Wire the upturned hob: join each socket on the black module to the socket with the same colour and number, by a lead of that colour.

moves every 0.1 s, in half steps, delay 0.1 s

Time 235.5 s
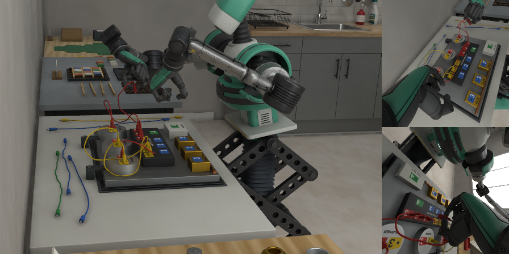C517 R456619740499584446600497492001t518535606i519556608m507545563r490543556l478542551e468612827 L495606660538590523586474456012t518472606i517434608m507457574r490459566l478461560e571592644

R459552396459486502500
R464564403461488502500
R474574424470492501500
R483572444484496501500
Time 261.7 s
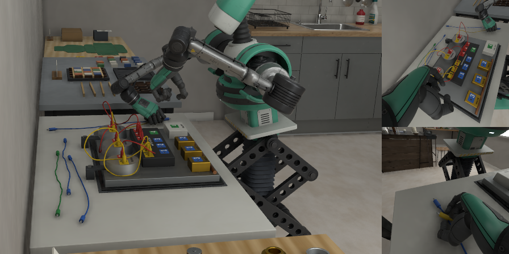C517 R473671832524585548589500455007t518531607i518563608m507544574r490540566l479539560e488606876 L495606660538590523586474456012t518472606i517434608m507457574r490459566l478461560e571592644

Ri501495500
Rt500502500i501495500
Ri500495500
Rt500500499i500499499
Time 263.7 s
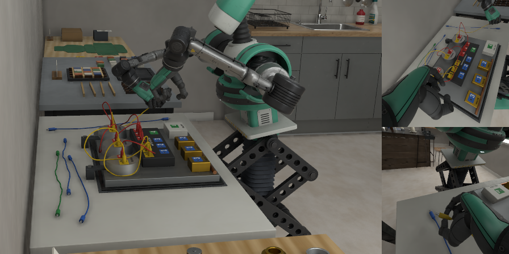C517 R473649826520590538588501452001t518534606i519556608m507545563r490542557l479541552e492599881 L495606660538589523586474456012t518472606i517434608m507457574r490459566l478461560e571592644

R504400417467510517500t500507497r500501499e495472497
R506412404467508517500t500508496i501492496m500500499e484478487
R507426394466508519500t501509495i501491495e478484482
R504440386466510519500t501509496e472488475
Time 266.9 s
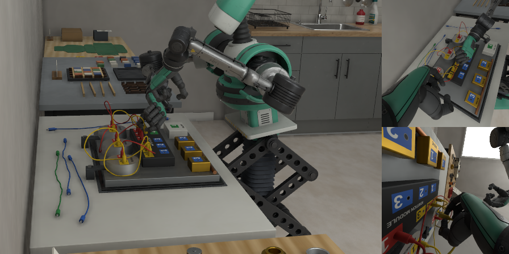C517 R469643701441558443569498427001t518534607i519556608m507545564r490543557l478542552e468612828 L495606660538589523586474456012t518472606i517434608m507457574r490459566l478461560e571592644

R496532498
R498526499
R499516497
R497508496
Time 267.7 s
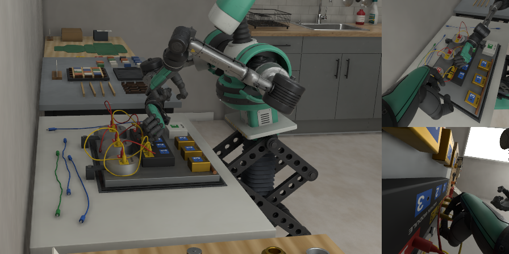C517 R469650698439555442569499427001t518534607i519556608m507545564r490543557l478542552e469617826 L495606660538589523586474456012t518472606i517434608m507457574r490459566l478461560e571592644

R511498519
R502500523
R487500516
R478500507
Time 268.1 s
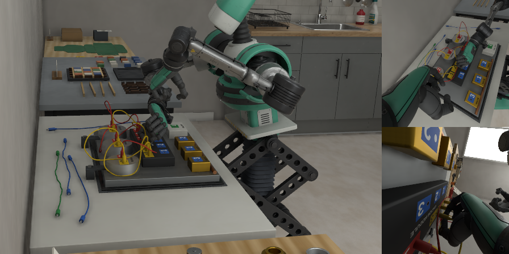C517 R470650702439554442569499427001t518534607i519556608m507545564r490543557l478542552e469617830 L495606661538589523586474456012t518472606i517434608m507457574r490459566l478461560e571592644

R479498492
R488500483
R501498480
R512498486
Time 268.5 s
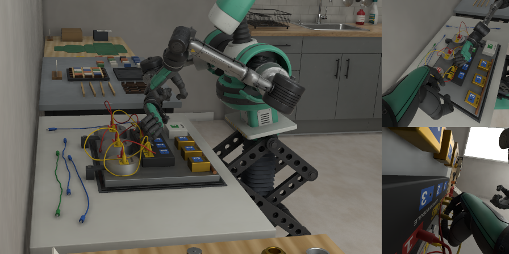C517 R466650700439555442569499427001t518534607i519556608m507545564r490543557l478542552e469615827 L495606660538589523586474456012t518472606i517434608m507457574r490459566l478461560e571592644

R512498499
R508498511
hold
R502500505
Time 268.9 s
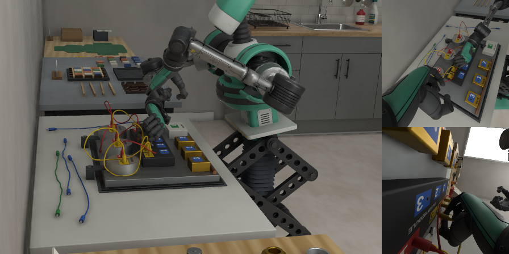C517 R468650700439555442569499427001t518534607i519556608m507545564r490543557l478542552e469616828 L495606660538589523586474456012t518472606i517434608m507457574r490459566l478461560e571592644

hold
hold
R499496497
R497494496
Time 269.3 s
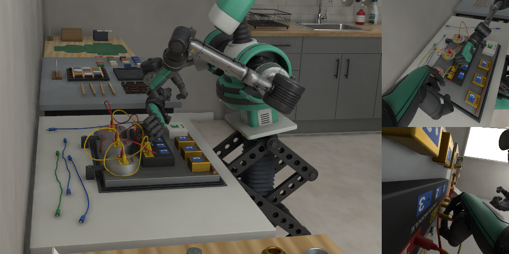C517 R468650700439555442569499427001t518534607i519556608m507545564r490543557l478542552e469616828 L495606660538589523586474456012t518472606i517434608m507457574r490459566l478461560e571592644

R499500497
R500508500
R500510500
R500508500
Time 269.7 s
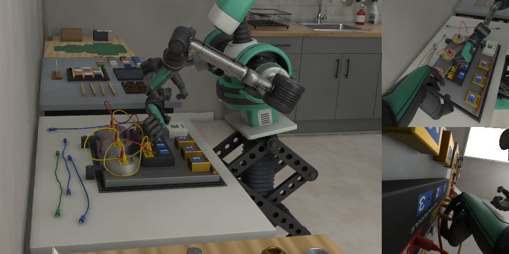C517 R468650700439554442569499427001t518534607i519556608m507545564r490543557l478542552e469617827 L495606660538589523586474456012t518472606i517434608m507457574r490459566l478461560e571592644

R502506501502500501500t500505497l501499500
Rt501506497i501495497l501500500
Rt501507497i501494497m500500499r499500499
Ri501493497l500500499
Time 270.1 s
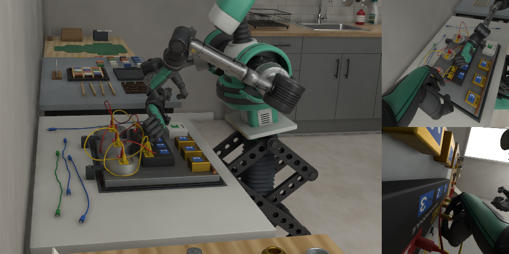C517 R468651700439554442569500427001t517535606i519556608m507545564r490543557l479542552e469617827 L495606660538590523586474456012t518472606i517434608m507457574r490459566l478461560e571592644

Rt501508496i501491496l500500499
R501504503t502509496
R503504504r500501499
R504504504
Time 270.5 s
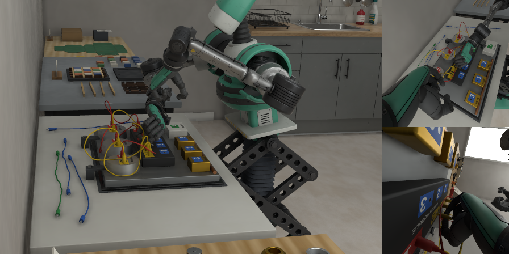C517 R469651700439554442569500427000t517535605i518556608m507545563r490543556l478542551e469617827 L495606660538589523586474456012t518472606i517434608m507457574r490459566l478461560e571592644

R504504504
R504504504
R503504504
R503504504
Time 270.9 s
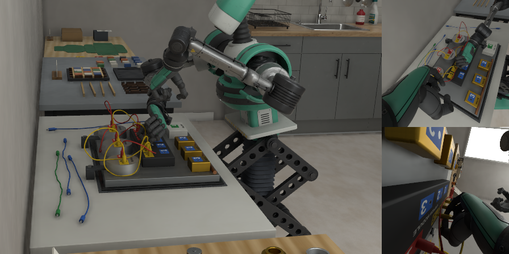C517 R470651701439554442569500427000t517535605i518556608m507545563r490543556l478542551e469618828 L495606660538589523586474456012t518472606i517434608m507457574r490459566l478461560e571592644

hold
hold
hold
R501508503498500495500t502515492i503484490m500500501r500499501l500500501
R500514504497500492500t504524485i506477482
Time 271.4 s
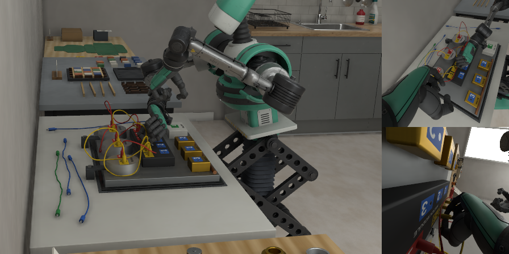C517 R470651701439555442569499427000t517535605i518556608m507545563r490543556l478542551e470618828 L495606660538590523586474456012t518472606i517434608m507457574r490459566l478461560e571592644

R498518504498500490500t505526482i506475479
R498524504499502488500m500500499r500501500
R498526504497502487500r500501499l501500499
R497528505499500488500
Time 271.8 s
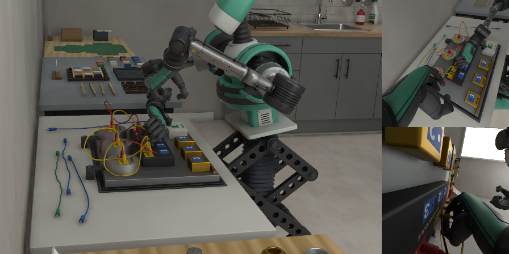C517 R470652700443557441568492427000t514538604i519556608m507545563r490543557l478542552e470619829 L495606660538590523586474456012t518472606i517434608m507457574r490459566l478461560e571592644

hold
hold
hold
R496528504500500491500
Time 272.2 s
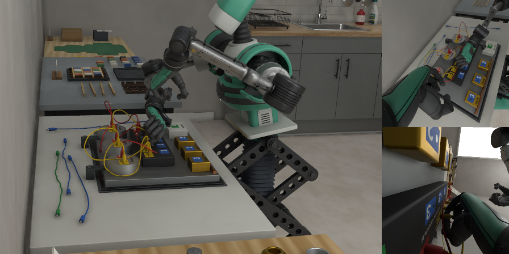C517 R470653701446558440568489428000t513538604i519556607m507546563r490543556l478542551e470618829 L495606661538590523586474456012t518472606i517434608m507457574r490459566l478461560e571592644

R495532506497500483500
R495532506498500486500
hold
hold
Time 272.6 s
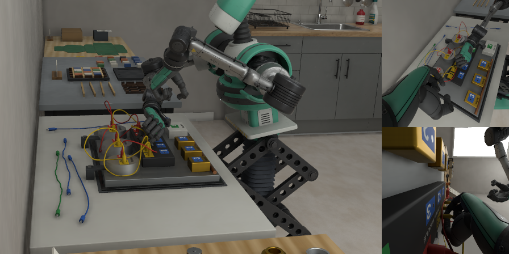C517 R470653701451561438568482429000t513538604i519556607m507546562r490543556l478542551e469617830 L496606661538590523586474456012t518472606i517434608m507457574r490459566l478461560e571592644

hold
hold
R501528507
R500528504
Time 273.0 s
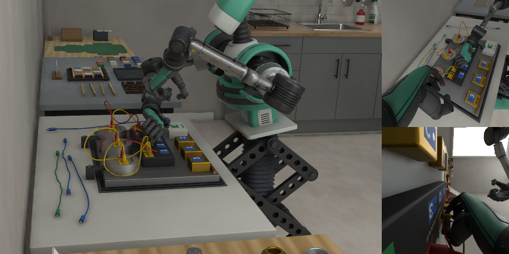C517 R470654700451561438568481429000t513538604i519556608m507546562r490543556l478542551e469617830 L495606661538590523586474456012t518472606i517434608m507457574r490459566l478461560e571592644

R501514503
R502498501502500501500t508523484i506475480
R502496501t506517490i504481487m500499503r500499502l500499501
R502496501t504503498i501497496m500499504r500499504l501498505
Rt503491502i499508500m500500507r500497507l501498508
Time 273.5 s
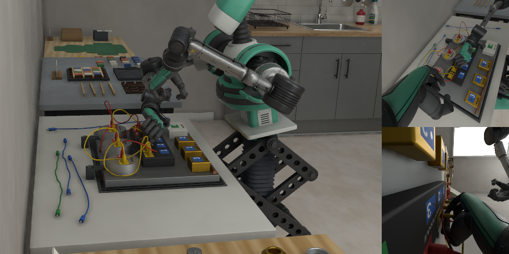C517 R469654700451562438568482428000t515538604i519556608m507545563r490543557l478541551e469616830 L495606660539589523586474456012t518472606i517434608m507457574r490459566l478461560e571592644

Rt503490503i499510500m499500507r500498508
Rt502490503i498510500m499500508
Rt500495501i499505500m499500509l500500502
Rt500499500i500501500m500500508r500500503
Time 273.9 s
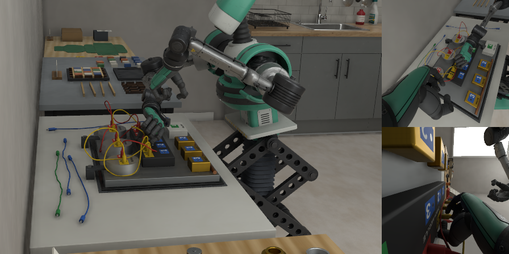C517 R470653700451561438568482429012t518528607i517567608m506544571r490540565l479539559e469616830 L495606661538590523586474456012t518472606i517434608m507457574r490459566l478461560e571592644

R502500501i500498500m500501507r500500502
R506496505r500500501
R512486511i500499500r500500499 L497500501
R525468522m500500501 L491492509
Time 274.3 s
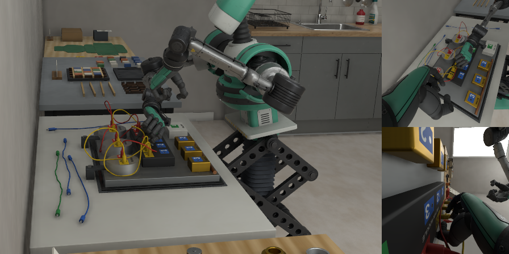C517 R471652701451561438568482429012t518528607i517566608m506544578r490540567l479539560e469617831 L495606660538589523586474456012t518472606i517434608m507457574r490459566l478461560e571592644

R534450531m500500497 L478484522
R534434531506504496500 L453480544500498500500
R528424525512508495500m500500497 L429484565502494501500
R513412522515512492500m500500498 L414490577504490502500
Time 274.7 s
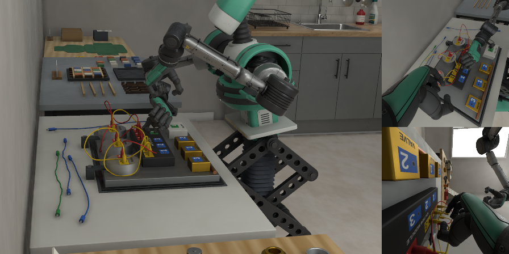C517 R477641707450564441566483427012t518528607i518566608m506544576r490540566l479539560e469613835 L488602667538589523587474457012t518472606i517434608m507457574r490459566l478461560e560594644

R500404527517514488500e485424499 L406494583505484503500
R491400545520516488500 L405496586506480505500
R484404566521518486500 L406500589508480506500
R482416589522518484500 L406504589507480508500e429502525
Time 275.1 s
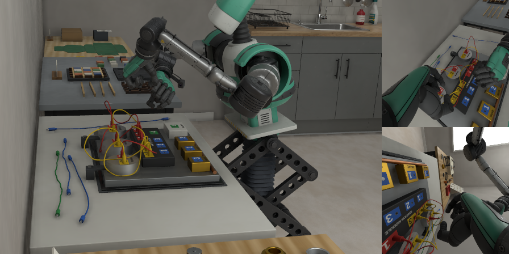C517 R476621716450574455556489418012t518528607i518566608m506544575r490540566l479539560e467597838 L468602685533589531592478467012t518472606i517434608m507457574r490459566l478461560e542596648

R476430605522520484500 L404510588505480507500
R471444615521520481500 L403514585505480507500
R469454619521522481500e533470584 L403518585508480506500
R469466623520522479500e541474579 L406522584507478508500
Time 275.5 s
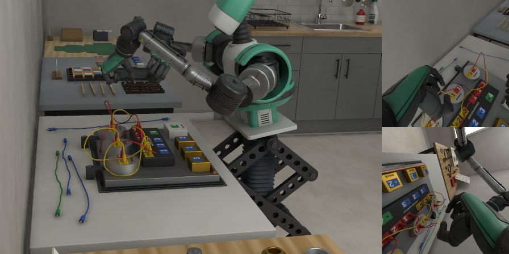C517 R471607739455585474543496410012t518528607i518566608m506544575r490540566l479539560e472588854 L447604703525589539596483479012t518472606i517434608m507457574r490459566l478461560e526597656

R471472624520522479500 L408528584505478507500
R470480626518522478500 L408536584505480507500
R467484627518524478500 L407544581504480509500
R464488628518524478500 L411554578504478509500
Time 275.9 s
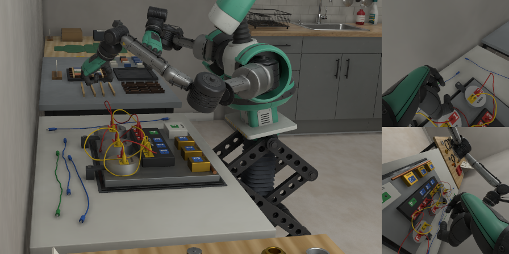C517 R465602766465594493527503404012t518528607i518566608m506544575r490540566l479539560e482587870 L426610722515588545599487492012t518472606i517434608m507457574r490459566l478461560e513599667

R466490629516524477500e555498559 L415562574504478509500e456516556
R466494629514526476500 L421574568504480509500e463520555
R465498630514526476500 L428586562504480509500e467530555
R465502630513526475500 L437602553504480509500e475540550
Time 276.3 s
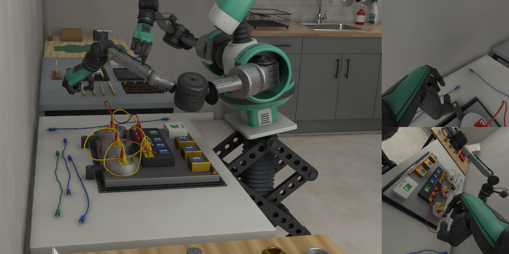C517 R459600794482598508511510401012t518528607i518566608m506544575r490540566l479539560e494587882 L408624737504587549600493506012t518472606i517434608m507457574r490459566l478461560e504603679

R465504630513526475500 L446612544504480509500e484546546
R464506628511526474500 L459618533504480509500e492550538
R468508625510526476500 L469620525503482508500e498550535
R472514613507520481500 L482612513501486507500e502548528
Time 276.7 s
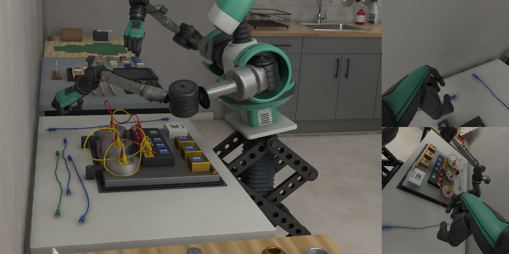C517 R453601821502598517495517402012t518528607i518566608m506544575r490540566l479539560e503589888 L398647747492585552598497519012t518472606i517434608m507457574r490459566l478461560e501613689

R474518595505512489500 L488596505500492504500e505540521
R481520564504506496500 L496570498501496503500e504528513
R489518539 L499544497
R495510518 L499520497499498502500
